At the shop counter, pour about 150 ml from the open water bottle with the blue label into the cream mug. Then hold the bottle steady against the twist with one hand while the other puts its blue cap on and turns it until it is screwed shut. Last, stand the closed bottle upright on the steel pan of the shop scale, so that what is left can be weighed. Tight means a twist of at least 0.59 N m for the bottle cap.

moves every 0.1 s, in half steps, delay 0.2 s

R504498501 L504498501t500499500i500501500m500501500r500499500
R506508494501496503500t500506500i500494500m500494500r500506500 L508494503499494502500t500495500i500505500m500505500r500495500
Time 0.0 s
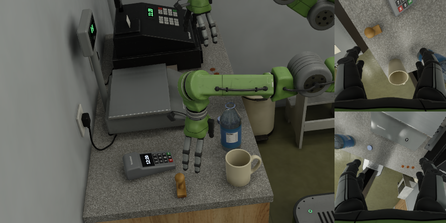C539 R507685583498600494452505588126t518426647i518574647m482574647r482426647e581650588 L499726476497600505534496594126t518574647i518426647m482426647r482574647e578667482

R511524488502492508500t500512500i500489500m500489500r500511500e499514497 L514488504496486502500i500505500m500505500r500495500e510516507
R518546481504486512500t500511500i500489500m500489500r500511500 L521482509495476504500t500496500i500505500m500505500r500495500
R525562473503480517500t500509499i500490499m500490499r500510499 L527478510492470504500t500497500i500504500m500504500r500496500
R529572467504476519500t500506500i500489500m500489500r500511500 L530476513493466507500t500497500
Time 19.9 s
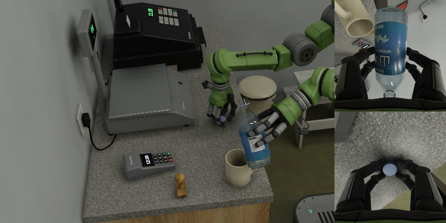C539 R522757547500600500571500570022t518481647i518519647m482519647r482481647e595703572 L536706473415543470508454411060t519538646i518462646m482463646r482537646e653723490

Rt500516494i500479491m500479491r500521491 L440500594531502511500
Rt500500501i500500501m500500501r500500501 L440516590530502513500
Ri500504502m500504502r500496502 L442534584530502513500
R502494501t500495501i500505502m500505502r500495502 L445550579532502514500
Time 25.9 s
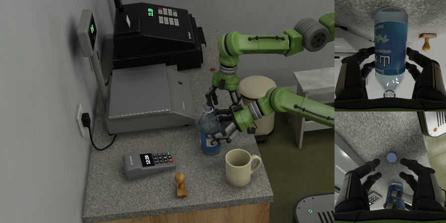C539 R522743547484599494589512455044t519470647i518530647m482530647r482470647e605692576 L509738510408537489512500401060t519538646i518462646m482463646r482537646e640727493

R502500501
hold
R502500501t500501500i500499500m500499500r500501500
R501508498502500494500
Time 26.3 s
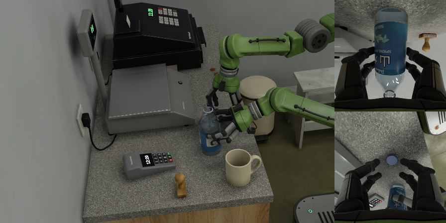C539 R522744547484599495588512454044t519470647i518530647m482530647r482470647e605692576 L509738510408537489512500401060t519538646i518462646m482463646r482537646e640727493

R501520498503500488500
R498530499506500480500
R497538498507500478500
R497536498506500484500
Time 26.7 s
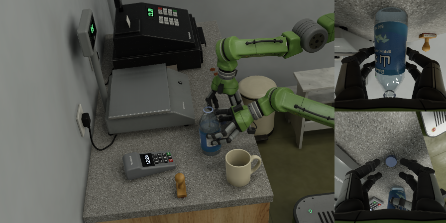C539 R522748547492600497589506454043t519471647i518529647m482529647r482471647e600691574 L509738510408537489512500401060t519538646i518462646m482463646r482537646e640727493

R501532498504500491500t500503500i500496500m500496500r500504500
R504524501t500504499i500494499m500494499r500506499
R504518501t500511497i500484495m500484495r500516495
R503512502t500503499i500496499m500496499r500504499
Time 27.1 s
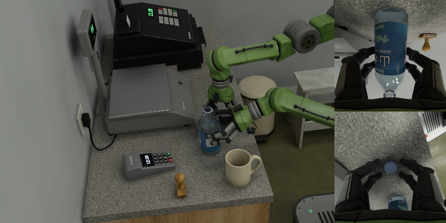C539 R522755547500600500589500454037t519473647i518526647m482526647r482474647e595690572 L509738510408537489512500401060t519538646i518462646m482463646r482537646e640727493

Rt500499501i500503501m500503501r500497501
hold
Rt500501501i500500501m500500501r500501501
R503498499t500507500i500492500m500491500r500509500
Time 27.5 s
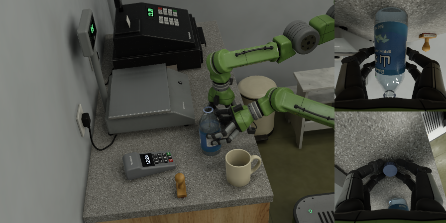C539 R522757547500600500589500454032t519476646i518524646m482523646r482477646e595691572 L509738510408537489512500401060t519538646i518462646m482463646r482537646e640727493

Rt500504500i500498500m500498500r500502500
Rt500508497i500489496m500489496r500511496
Rt500517493i500476489m500476489r500524489
Rt500525488i500465481m500465481r500535481
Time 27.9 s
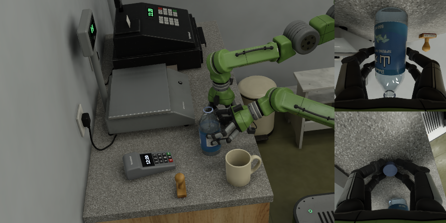C539 R522757547500600500589500454020t519482646i518518646m482518646r482483646e595691572 L509738510408537489512500401060t519538646i518462646m482463646r482537646e640727493

Rt500497502i500503502m500503502r500498502
Rt499505498i500489496m500491497r500512495
Rt499515493i500475488m500480490r500523488
Rt499520489i500470483m500474484r500529483
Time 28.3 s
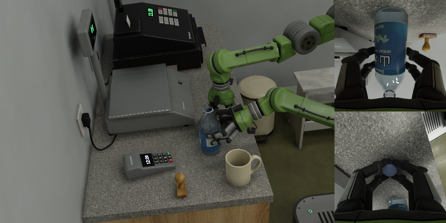C539 R522757547500600500589500454009t519487644i518512644m482510643r482489644e595691572 L509738510408537489512500401060t519538646i518462646m482463646r482537646e640727493

Rt499518491i500473485m500477487r500527485
Rt498515492i500475486m500480488r500524486
Rt498514493i500477487m500481489r500522488
Rt498513494i500478489m500482491r500521489
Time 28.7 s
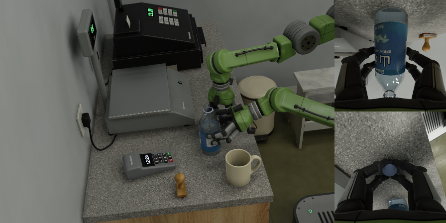C539 R522757547500600500589500454006t520489644i518511644m482508643r482491643e595691572 L509738510408537489512500401060t519538646i518462646m482463646r482537646e640727493

Rt498512494m500483491r500520489
Ri500479489m500484491r500520490
Ri500480490m500484492r500519490
Rt499511495m500485493
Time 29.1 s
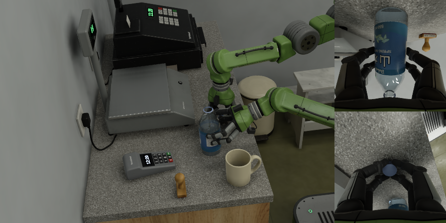C539 R522757547500600500589500454006t520489644i518511644m482508643r482491643e595691572 L509738510408537489512500401060t519538646i518462646m482463646r482537646e640727493

R501498498r501518491
hold
Ri501481490m501486492
Rt498510495i501481491m501487493r501517492
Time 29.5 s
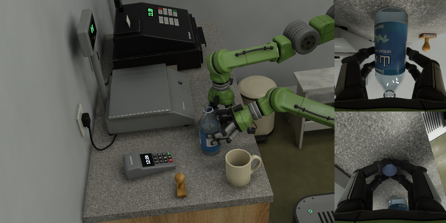C539 R522757547500600500589500454006t520489644i518511644m482508643r482491644e595691572 L509738510408537489512500401060t519538646i518462646m482463646r482537646e640727493

Ri501482491m501487493r501517492
R503490499500498500500i501482491m501487494r501516492
R503472499500492500500
R502454497500484500500i501481491m501487494r501517492
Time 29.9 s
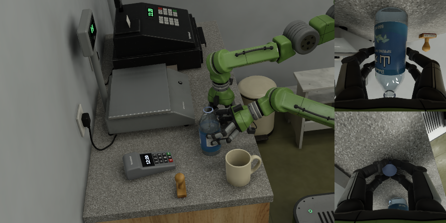C539 R522756546500600500589500454006t519489644i518511644m482508643r482491644e595691572 L509738510408537489512500401060t519538646i518462646m482463646r482537646e640727493

R502442494500474500500
R501434488500466500500
R501430484500462500500
R502428479500460500500
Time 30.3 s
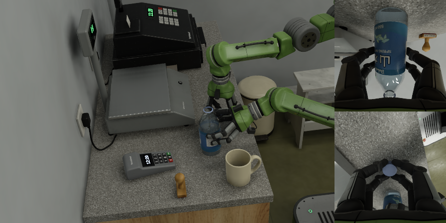C539 R522746545500600500595500470006t519489644i518511644m482508643r482491644e595687571 L509738510408537489512500401060t519538646i518462646m482463646r482537646e640727493

R501428477500460500500i501482491m501487493r501516492
R499426473500462500500
R500426471501462498500i501481491m501487494r501516492
R499428468501462498500i501481491m501487494r501516492
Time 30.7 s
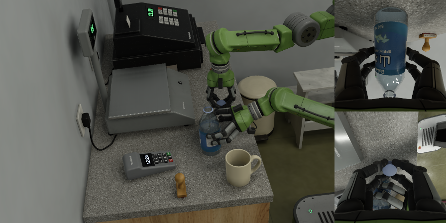C539 R521731540499600500600501497006t519489644i518511644m482508643r482491644e593680569 L509738510408537489512500401060t519538646i518462646m482463646r482537646e640727493

R500430464500460500500i501481491m501487494r501516492
R498434463498462499500i501481490m501487493r501516492
R498438460498462499500i501481490m501487493r501516492
R498440460500462500500i501481491m501488494r501516492
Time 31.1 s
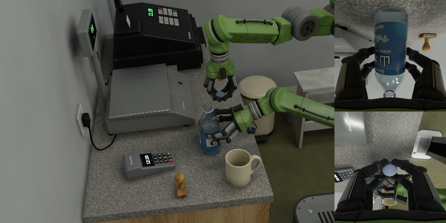C539 R521717533500600500597500525006t519489644i518511644m482508643r482491644e590671565 L509738510408537489512500401060t519538646i518462646m482463646r482537646e640727493

R496444459500462500500i501481491m501488494r501516492
R496450459500462500500i501481491m501487494r501516492
R496456459500460500500i501481490m501487494r501516492
R497464457499460502500i501481490m501487494r501516492
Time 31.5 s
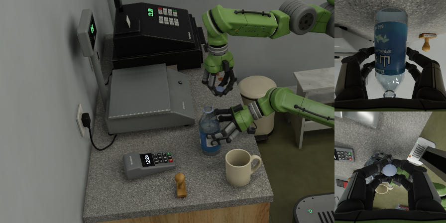C539 R519706525500600500587500550006t519489644i518511644m482508643r482491644e586663559 L509738510408537489512500401060t519538646i518462646m482463646r482537646e640727493

R494470458499462502500i501481491m502487494r501516492
R493478460499462502500i502481491m502488494r502516492
R493484460499462502500i502481491m502488494r502516492
R494494462500462500500i502481491m502488494r502516492e480502472 Le498500499
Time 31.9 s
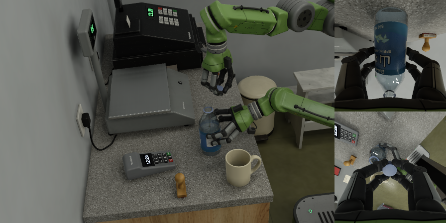C539 R518700516500600500569500572006t519489644i518511644m482508643r482491644e582658553 L509738510408537489512500401060t519538646i518462646m482463646r482537646e640727493

R493502467500464500500i502481491m502488494r502516492
R494508472499470502500i502481490m502488494r502516492
R496510481499478502500i502481490m502488494r502516492
R499508490499486502500i502481490m502488494r502516492
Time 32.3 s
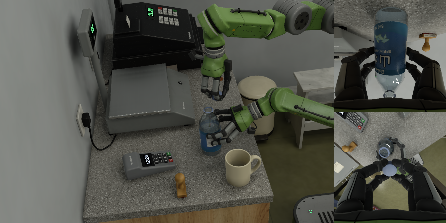C539 R516700508500600500549500587006t519489644i518511644m482508643r482491644e579658548 L509738510408537489512500401060t519538646i518462646m482463646r482537646e640727493

R502502497i502481491m502488494r502516492
Ri502481491m502488494r502516492
Ri502481490m502488494r502516492
Ri502481490m502488494r502516492
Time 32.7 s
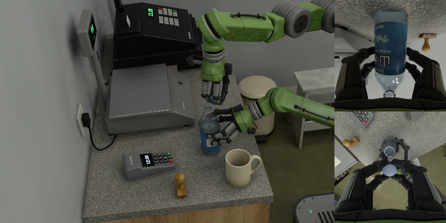C539 R516701507500600500544500590006t519489644i518511644m482508643r482491644e579659547 L509738510408537489512500401060t519538646i518462646m482463646r482537646e640727493

Ri502481490m502488494r502516492
Ri502481490m502488494r502516492
R502498504i502481490m502488494r502516492
Ri502481490m502488494r502516492
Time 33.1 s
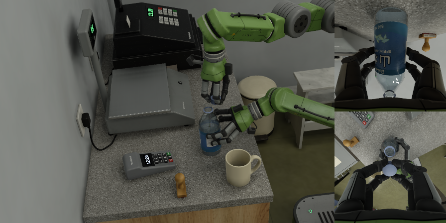C539 R516701507499600500544500590006t519489644i518511644m482508643r482491644e579659547 L509738510408537489512500401060t519538646i518462646m482463646r482537646e640727493

Ri502481490m502488494r502516492
Ri502481490m502488494r502516492
Ri502481490m502488494r502516492
R502500504i502481490m502488494r502516492
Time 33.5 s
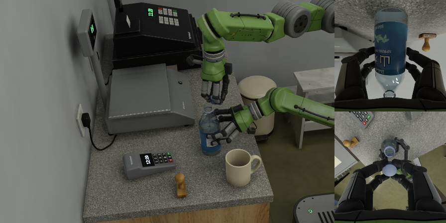C539 R515701507499600500544500590006t519489644i518511644m482508643r482491644e578659547 L509738510408537489512500401060t519538646i518462646m482463646r482537646e640727493

R489502509503500499500i502481490m502488494r502516492
R477508516506500499500i502481490m502488494r502516492
R472514517504500501500i502481490m502488494r502516492
R476520515503500502500i502481490m502488494r502516492
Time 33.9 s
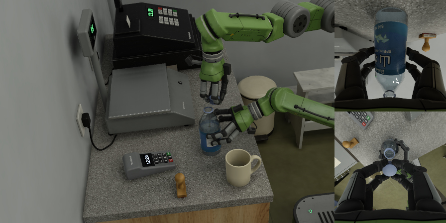C539 R513702508500600502544498590006t519489644i518511644m482508643r482491644e576658547 L509738510408537489512500401060t519538646i518462646m482463646r482537646e640727493

R486520510i502481490m502488494r502516492
R497518505502500501500i502481490m502488494r502516492
R503518502i502481490m502488494r502516492
R504514501i502481490m503488494r502516492
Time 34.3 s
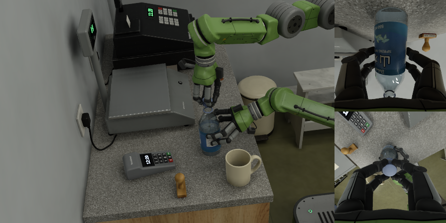C539 R509706510500600504544497590006t519489644i518511644m482508643r482491644e574660547 L509738510408537489512500401060t518538646i518462646m482463646r482537646e640727493

R506516502i502481490m503488494r503516492
R505522503i502480490m503487494r503516493
Rt498510495i503479489m503486493r503516492
Rt499511494i500480490m500483490r500518491
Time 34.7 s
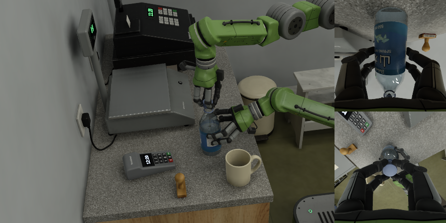C539 R509707510499600503544497590007t519489644i518512644m482508643r482492643e574661547 L510738510408537489512500401060t519538646i518462646m482463646r482537646e640727493

hold
Rt499512494i500478489m500482490r500519491
Rt499514493i500475487m500479489r500521489
R504512501t498515493m500479489r500523488
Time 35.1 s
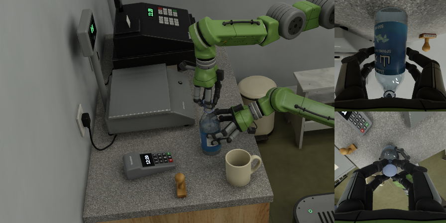C539 R509708510499600503544497590006t520489643i518512644m482508642r482492643e574661547 L510738510408537489512500401060t519538646i518462646m482463646r482537646e640727493

R504508501i500475487r500523487
R504502501
R504500501
R506498499
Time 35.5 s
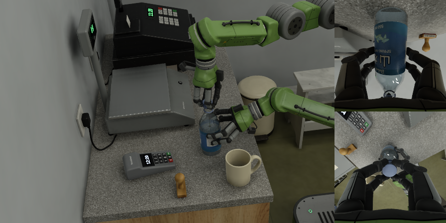C539 R509708510499600504544497590006t520489643i518511643m482507642r482492643e574660547 L509738510408537489512500401060t519538646i518462646m482463646r482537646e640727493

Rt498514493i500477488m500481490r500522487
hold
R505498503i500478489m500482491r500521488
hold
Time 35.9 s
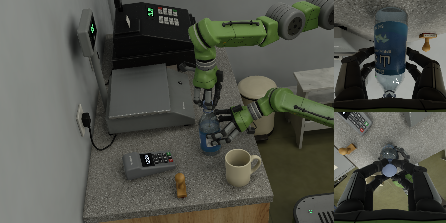C539 R509708509500600504544497590006t520489643i518511643m482507643r482492643e574661547 L509738510408537489512500401060t519538646i518462646m482463646r482537646e640727493

hold
R504496505t498513494i500479489m500484491
Ri500479490r500520488
R504500505
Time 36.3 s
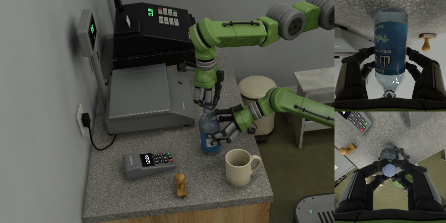C539 R509708510499600504544497590006t520489644i518511643m482507643r482492643e575661547 L509738510408537489512500401060t519538646i518462646m482463646r482537646e640727493

R502502504t498512494i500480490m500485492
R502504504
R503502502
hold
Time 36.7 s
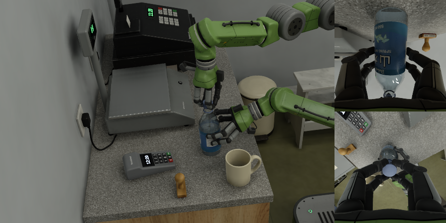C539 R509708510499600504544497590006t520489644i518511643m482507643r482492643e575661547 L509738510408537489512500401060t519538646i518462646m482463646r482537646e640727493

hold
hold
R503504502
R503508502
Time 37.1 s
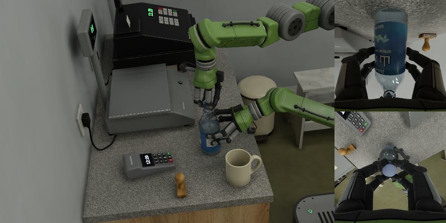C539 R509708510499600504544497590006t520489644i518511643m482507643r482492643e575661547 L509738510408537489512500401060t519538646i518462646m482463646r482537646e640727493

R503512502
R504510501
hold
hold
